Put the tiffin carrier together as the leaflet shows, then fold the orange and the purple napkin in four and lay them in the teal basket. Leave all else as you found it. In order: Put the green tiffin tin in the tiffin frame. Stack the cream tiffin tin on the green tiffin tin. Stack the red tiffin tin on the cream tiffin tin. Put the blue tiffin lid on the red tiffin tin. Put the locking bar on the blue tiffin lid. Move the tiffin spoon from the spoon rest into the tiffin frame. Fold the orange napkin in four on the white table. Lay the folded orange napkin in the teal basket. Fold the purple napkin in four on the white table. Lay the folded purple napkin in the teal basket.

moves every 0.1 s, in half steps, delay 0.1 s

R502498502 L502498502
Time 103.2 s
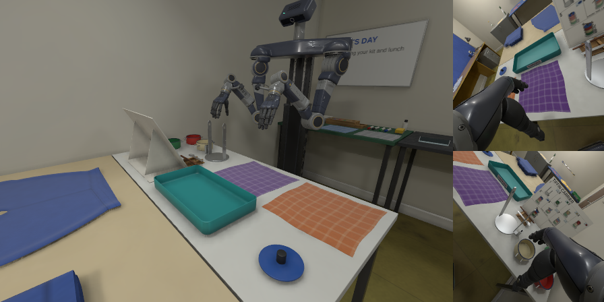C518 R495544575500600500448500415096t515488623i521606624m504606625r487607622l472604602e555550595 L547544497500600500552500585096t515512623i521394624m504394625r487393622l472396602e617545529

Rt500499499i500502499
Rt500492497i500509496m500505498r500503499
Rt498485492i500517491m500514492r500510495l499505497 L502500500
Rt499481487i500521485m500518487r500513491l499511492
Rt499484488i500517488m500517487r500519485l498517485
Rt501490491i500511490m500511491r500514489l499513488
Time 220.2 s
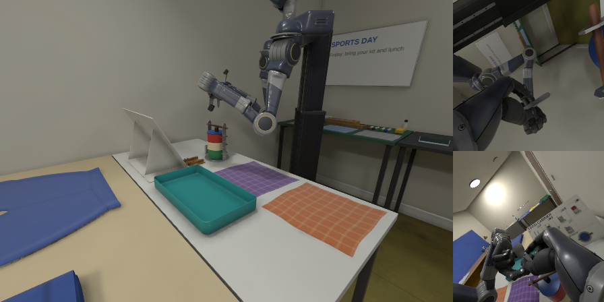C518 R489508542529519406405492469003t515534625i515560626m506543574r490540567l479539560e566543594 L490515537468524592405491469009t515465624i524441625m506441625r490458556l478458551e540537463

Rt501506497i501493497m500500499r500500498l500500499
Rt501510496i502490496m500500497r500500497l500500497
Rr500500497l501500497
Rm500500497r500500497l501501497
Rm500500497r500500497
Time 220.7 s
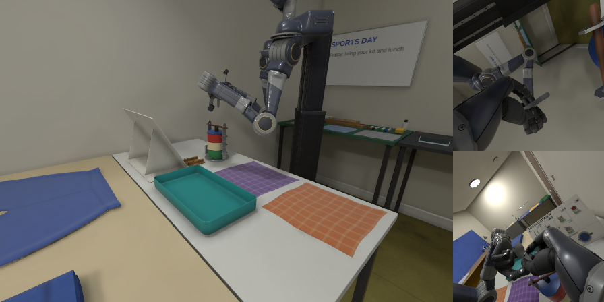C518 R489508542529519406405492469001t515535624i516558626m506544572r490540564l479539558e566543594 L490515537468524592405491469009t515465624i524441625m506441625r490458556l478458551e540537463

Rm500500497r500500497l500500498
Rm500500497r500500497l500500498
hold
Rm500500497r500501497l500501498 Lt501496499i500502499m500502499
Lt501500500i500501500m500501500
Rm500500497r500501498l500501498 Lt500501500i500498500m500498500
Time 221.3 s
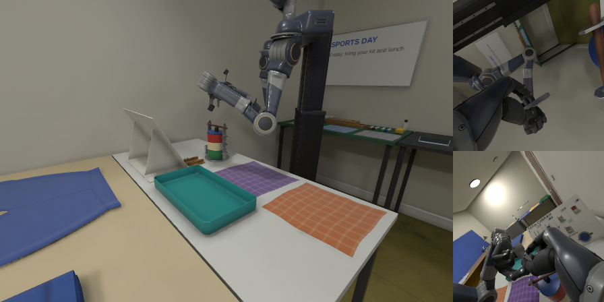C518 R489508542529519406405492469001t515535624i516558626m506544567r490540559l479540554e566543594 L490515537468524592405491469009t515466624i524441625m506441625r490458556l478458551e540537463

Lt500503500i500497500m500497500
Rt502509498m500501498r500501499l500501498 Lt500504500i500496500m500496500
Lt500508500i500492500m500492500r500501502l500501501
Li500493500r501503503l501502504
Rm500500499r499501499 Li500495500r500501506l500501503
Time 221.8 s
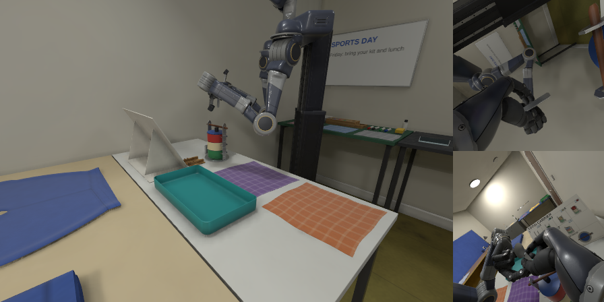C518 R489508542529519406405492469002t515535624i516558626m507545564r490542557l478542551e566543594 L490515537468524592405491469020t515471624i524436625m506435625r490458557l478458551e540537463

Lr500500504l501502505
Lr500501503l500500503
L503498495r500500502l500500503
L506496489r500500502l500500502
L511494478r500500502
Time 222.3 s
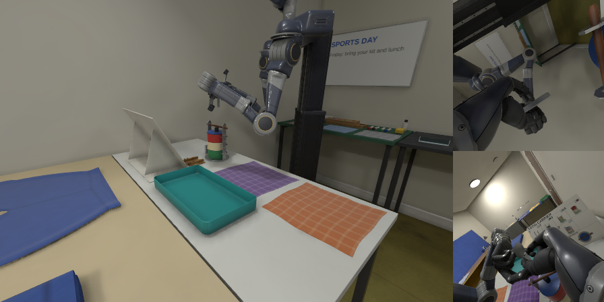C518 R489508542529519406405492469002t515535625i516558626m507545563r490543556l478542550e566543594 L490515537468524592405491469029t515475624i524431625m506431625r490461563l478460557e540537463

L517490463r500500502
R494498499502498500500 L515486451500498498500l501500501
R478498501504496501500 L508486446499496496500r500499501
R458504504506492501500e446484572 L495488448497492492500l500501501e501494480
R438510507508488501500e424472588 L475492453494486487500e490488471
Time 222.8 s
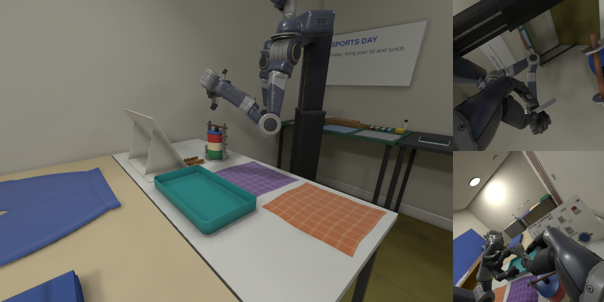C518 R487508542530520407406492468002t515535625i516558626m507545563r490543556l478542550e563542598 L493512526467525591406492468029t515475624i524431625m506431625r490460565l479460559e543538462

R434524507510486501500 L457494456493482481500
R444546504510484503500 L447496457493478477500
R460570502510484503500 L445496455491476477500l501500500
R476586501512484502500 L443496456491474477500
R484596500512484502500 L443496458491474477500
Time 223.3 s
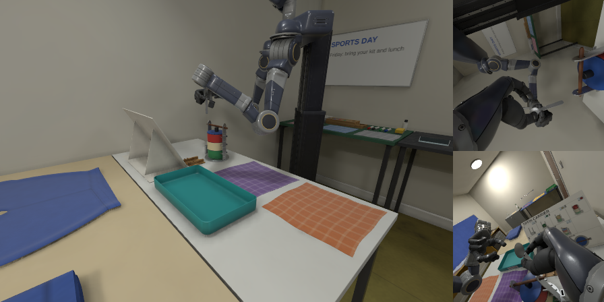C518 R472519544543529414411495454002t515535625i516558626m507545563r490543556l478542550e544535614 L480511513457538582413506452029t515475624i524431625m506431625r490460566l478461560e538534454

R484598500512484502500e464484505 L444496460491474477500
R484598500512484500500e458480506 L442496460491474477500
R484596500512484500500 L442496460491474477500
R489584495510486503500 L442496460491474477500
R499568490508490503500 L442498460491474477500
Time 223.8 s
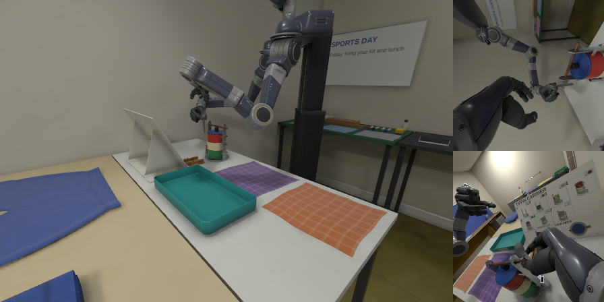C518 R467547544556538426420500440002t515535625i516558626m507545563r490543556l478542550e535530614 L463511501450556566430519431029t515475624i524431625m506431625r490460566l479461560e530527447

R506546489506494501500 L449504469493474479500e477470479
R511524490 L459516484491474479500e486480486
R509510495 L472530502491474477500
L485546522491476477500
L491558536491476477500
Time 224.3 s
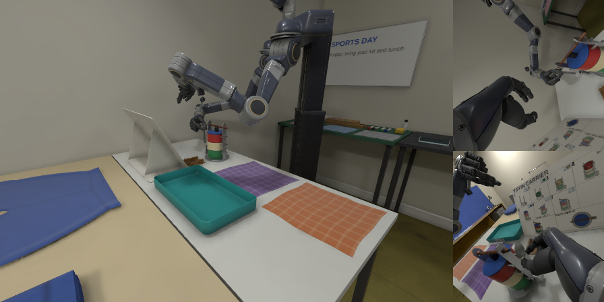C518 R468558541559541431424502435002t515535625i516558626m507545563r490543556l478542550e532530612 L450515494450572549454526415029t515475624i524431625m506431625r490460566l479461560e525521443

L494562541491474477500
L496562541491474477500
L496562541491476479500
L496562541491476479500
L494562539493474477500
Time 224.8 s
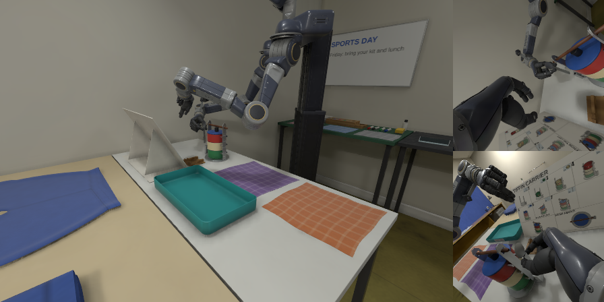C518 R468558542559542431424502436002t515535625i516558626m507545563r490543556l478542550e532530612 L448533504459586531481525405029t515475624i524431625m506431625r490460566l479461560e528526449

L494562539493474477500e496508515
L494562539491476477500
L494562539491476477500
L494564541491474477500
L496564539491474477500
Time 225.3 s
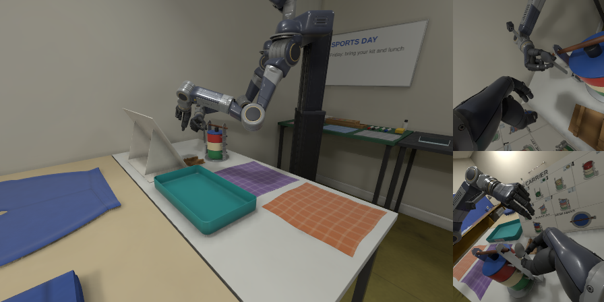C518 R468558542559542431424502436002t515535625i516558626m507545563r490543556l478542550e532530612 L446551514475596515509518402029t515475624i524431625m506431625r490460566l479461560e526529455

L494564539491476479500
L493562537493476479500
L493558535493476479500
L494546529493480483500
L497532521495488491500
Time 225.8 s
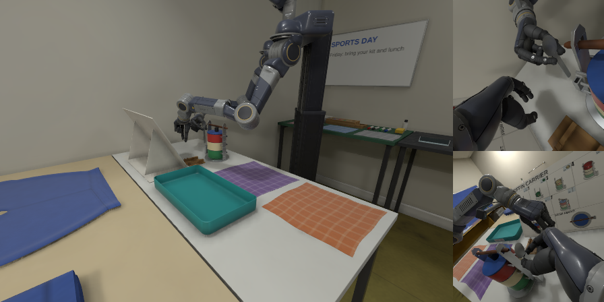C518 R468558542559542431424502436002t515535625i516558626m507545563r490543556l478542550e532530612 L444570524495600503535505406029t515475624i524431625m506431625r490460566l479461560e521528462

L499516510497494496500
L503506504500496498500
L502500500
hold
hold
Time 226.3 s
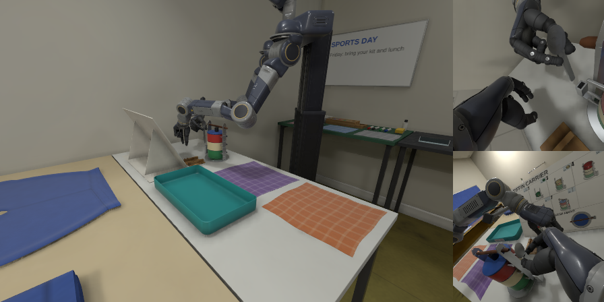C518 R468558542559542431424502436002t515535625i516558626m507545563r490543556l478542550e532530612 L444575527500600500541500409029t515475624i524431625m506431625r490460566l479461560e519528464

R505500495502498502500
R511500490
R514500486503498504500
R518500485505498503500
R516500488505498503500
R511502490
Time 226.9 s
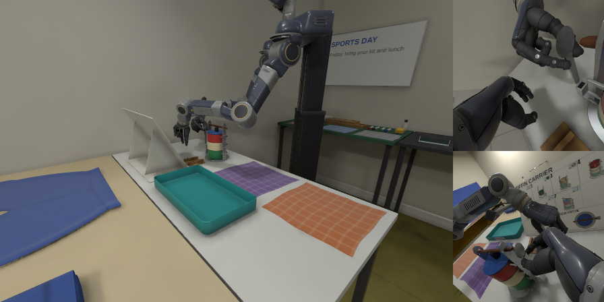C518 R470559539560545433425502434002t515535625i516558626m507545563r490543556l478542550e533531612 L444575527500600500541500409029t515475624i524431625m506431625r490460566l479461560e519528464

R505508495
R504512499
R502512500
R502510500
R502508500
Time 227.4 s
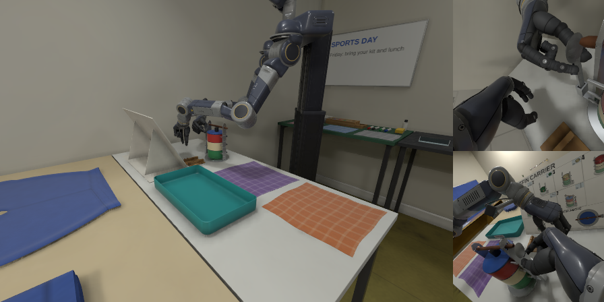C518 R471561538559546434425502434002t515535625i516558626m507545563r490543556l478542550e534532611 L444575527500600500541500409029t515475624i524431625m506431625r490460566l479461560e519528464

R502506500
hold
hold
hold
R502504500
R502512500
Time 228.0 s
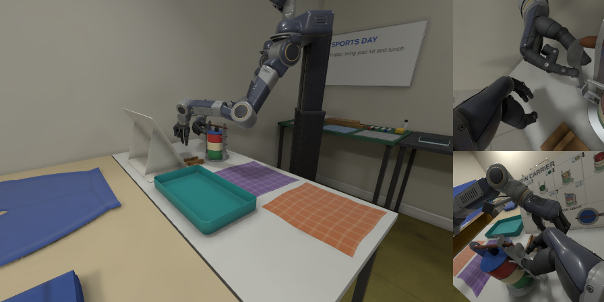C518 R471563538559546434425502434002t515535625i516558626m507545563r490543556l478542550e534532610 L444575527500600500541500409029t515475624i524431625m506431625r490460566l479461560e519528464

R502520500
R502528500
R502528500
R504524499
R502516502
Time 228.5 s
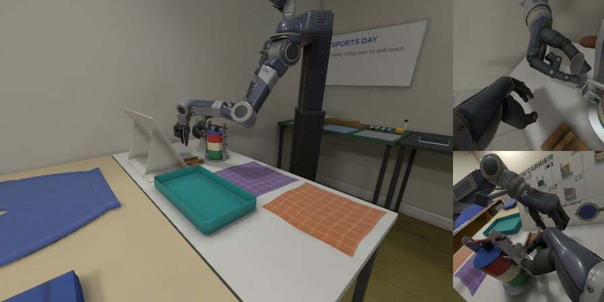C518 R471569538560545434425502434002t515535625i516558626m507545563r490543556l478542550e533532609 L444575527500600500541500409029t515475624i524431625m506431625r490460566l479461560e519528464

R502510502
hold
R502500500
hold
hold
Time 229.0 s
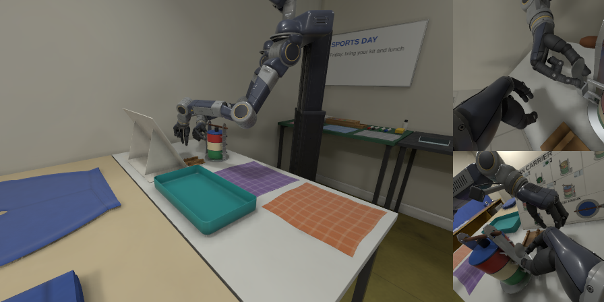C518 R471572538559546434425502434002t515535625i516558626m507545563r490543556l478542550e533532608 L444574527500600500541500409029t515475624i524431625m506431625r490460566l479461560e519528464

Rt502507498i501494498
Rt500502499i500498499
Rt500499500i500501500
Rt500498500i500502500
Rt500497500i500503500
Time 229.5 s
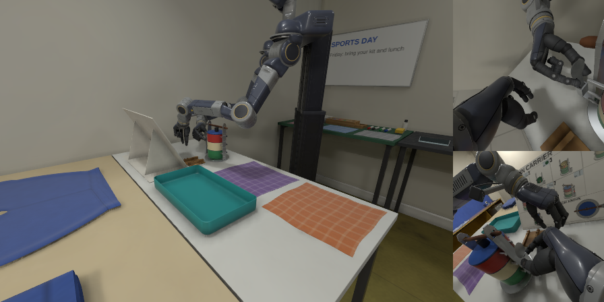C518 R471572538559546434425502434003t515534625i516559626m507545563r490543556l478542550e533532608 L444575527500600500541500409029t515475624i524431625m506431625r490460566l479461560e519528464

Rt500496500i500504500
Rt500492500i499509500m500499505r500500503l500498503
Rm500499504r500499504
Rm500499508r500498507l501498506
Rr500499504l501499503
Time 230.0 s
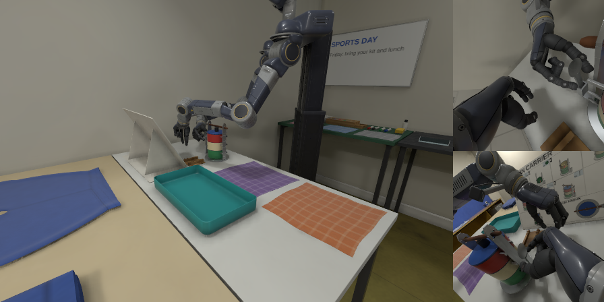C518 R471572538559546434425502434015t515526625i515568626m507544566r490542559l478540553e533532608 L444575527500600500541500409029t515475624i524431625m506431625r490460566l479461560e519528464

Rm500501504r500501503
Rm500500502r500500502l500500502
Rm500500502r500500502
R499496504
R495492509m500500502r500499501l501500502e487488508
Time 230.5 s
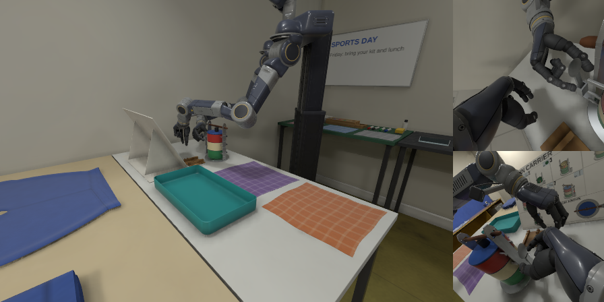C518 R471572538559546434425502434017t515524625i515570626m507543573r490541564l478539558e533532608 L444575527500600500541500409029t515475624i524431625m506431625r490460566l479461560e519528464

R486484516e482484513
R479474525r500499501e477484511
R472462532
R471456535
R478460527
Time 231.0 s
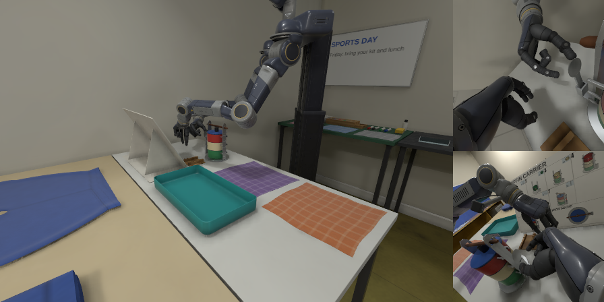C518 R465565544559546434425502434017t515524625i515570626m507543575r490540566l479539559e529528611 L444575527500600500541500409029t515475624i524431625m506431625r490460566l479461560e519528464

R486468518
R495482507
hold
hold
hold
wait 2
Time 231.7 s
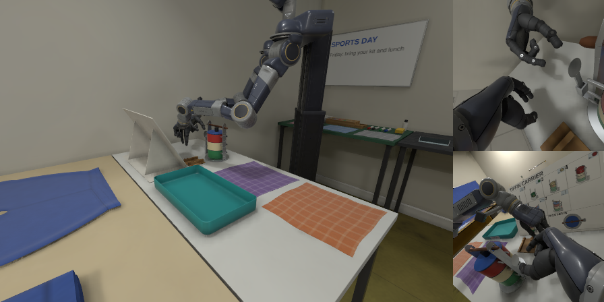C518 R462560548559546434425502434017t515524625i515570626m507543575r490540566l479539559e526526613 L444575527500600500541500409029t515475624i524431625m506431625r490460566l479461560e519528464

Rt500496501i500505501m499500504
Rt499485502i500516502m498505521
Rt500473501i503525501m498525542
Rt500470497i507527497m500548542
Rt500479496i506519496m501556525
Ri505509497m501535506
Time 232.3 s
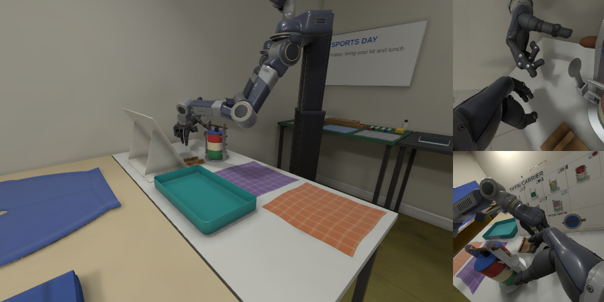C518 R463560548559546434425502434080t515494625i520599626m505579623r490540566l479539559e526526613 L444575527500600500541500409029t515475624i524431625m506431625r490460566l479461560e519528464

Rm501517500
hold
R502496500t500504501i501498500m500493501 L504496499t500504500i500496500m500496500
R498484500503498504500t500512502i500491500m500487501 L509490495500502500500t500513500i500487500m500487500
R494466501505494509500t500515501m500488500 L514480488t500514500i500487500m500487500
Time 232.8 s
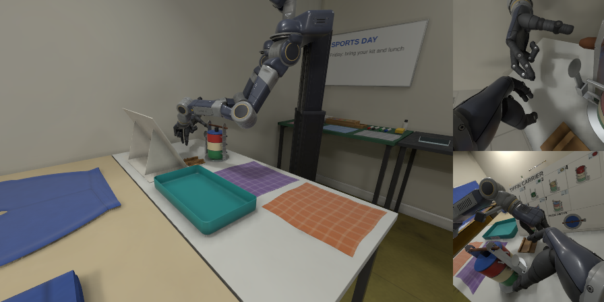C518 R462559548559546434425502434094t515490624i524598627m506600625r490540566l479539559e526526613 L444574527500600500541500409034t515478624i524428625m506428625r490460566l479461560e519528464

R488440502510490517500t500512500i500495498m500489499 L525464480500504500500m500491500
R482418501514486524500t500510500i500493499m500490500 L536452473500506500500t500504500e517502475
R480412499514484528500t500505500i500496500m500495500 L544442469500506500500
R479416495514484528500t500505500i500495500m500497500e458454516 L549434465500508500500
R484436484514484528500t500501500i500499500 L551432462500508498500
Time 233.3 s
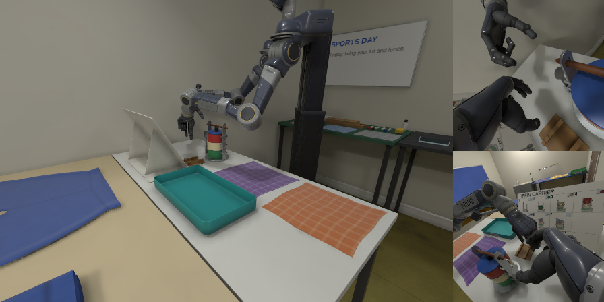C518 R457541548555564447433496426063t515508625i523587626m506585625r490540566l479539559e520520617 L453562520499600500537501407058t515490624i524417625m507417625r490460566l479461560e524529459

R488458475516484530500t500505500i500497500m500497500r500500499l500500499 L549432463500508498500
R491476467516484530500t500501500i500499500m500499500r500500501l500499500 L549432465500508498500
R493486463514484528500t500505500i500497500m500498500r500500499l500500499 L549432465500508498500
R494492460514484528500t500499500m500501500r500500501l500500501 L550436467500508498500
R496494460516484530500 L552440470500510498500
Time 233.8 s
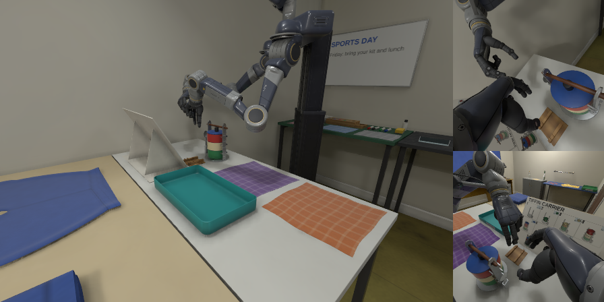C518 R453534541541584466448491415056t515512625i523584625m506582625r490540565l478539559e511511616 L466543510499600500530501405058t515490624i524417625m507417625r490460566l479461560e530530454

R496494460514484530500 L558450482500516498500
R495492462514484530500 L562464493500520498500e506494485
R497494462514482530500 L568478506500526500500
R497494462514484528500 L571486516500530500500
R497494462516484528500 L572490520498530498500e506496487
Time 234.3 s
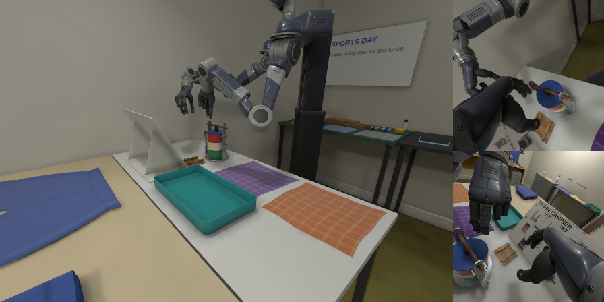C518 R450533531520597485465492407058t515510625i523583625m506583625r490540566l478539560e506506611 L482533508499600501512501401058t515490624i524417625m507417625r490460566l479461560e533530450

R497494462516484530500 L570492520498530498500e504484469
R497494462514484528500 L565494517500528498500e503480463
R497494466512486525500 L559494516502526500500e499478464
R499496476509490519500 L544496512502520500500e496480472
R500498486506494513500 L527498508500512498500e495486482
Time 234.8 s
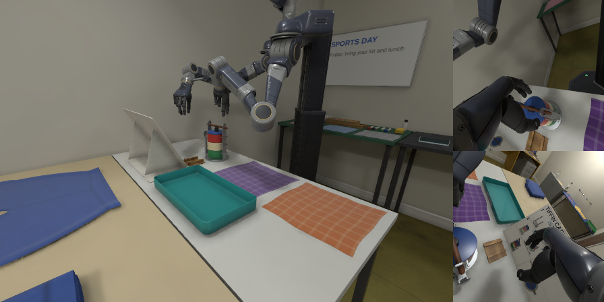C518 R448532521496600500480499402058t515510625i523583625m506583625r490540566l478539560e501500605 L499532512499600500486500401058t515490624i524417625m507417625r490460566l479461560e534527444

R499498494503496508500 L515498506e497492492
hold
hold
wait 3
L503500504
hold
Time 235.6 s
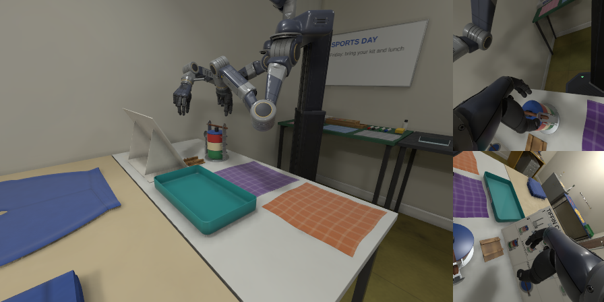C518 R447532520491600502482500402058t515510625i523583625m506583625r490540566l478539560e500499604 L502532513500600500482500402058t515490624i524417625m507417625r490460566l479461560e534525441

hold
hold
B499501502
B497505509
L502498500 B494511520
B491516531
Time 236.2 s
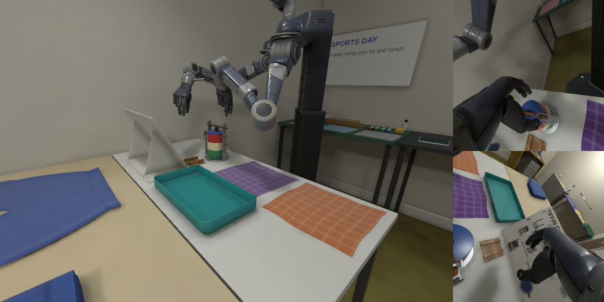C518 R448532518491600501483500401058t515510625i523583625m506583625r490540566l478539560e499499602 L502532512500600500483500401058t515490624i524417625m507417625r490460566l479461560e536525440

B487521541
B484526549
R506498497 B481530557
B479532564
B477535570
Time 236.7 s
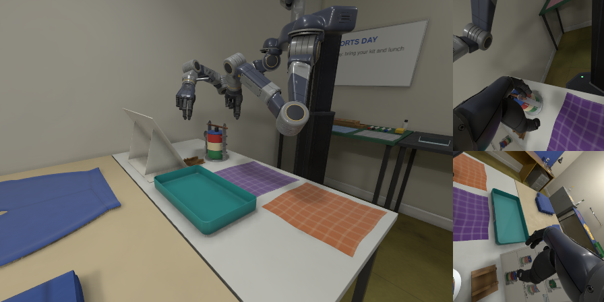C518 R460532483491600500500500400058t515510625i523583625m506583625r490540566l478539560e497499575 L515532486500600500500500400058t515490624i524417625m507417625r490460566l479461560e559525421

B475537574
B474539577
B474540578
B474539578
B474538576
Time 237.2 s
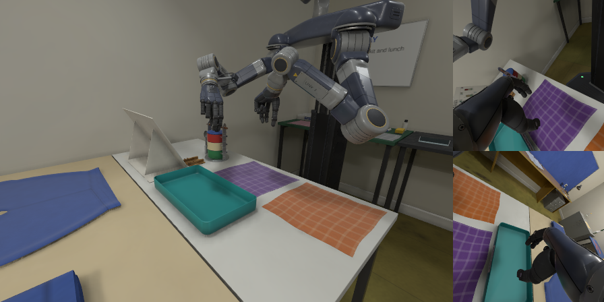C518 R493532430492600498528500404058t515510625i523583625m506583625r490540566l478539560e503499529 L545532448500600500528500404058t515490624i524417625m507417625r490460566l479461560e606525398

B475537573
B477535568
B480532562
B482528555
B485524548
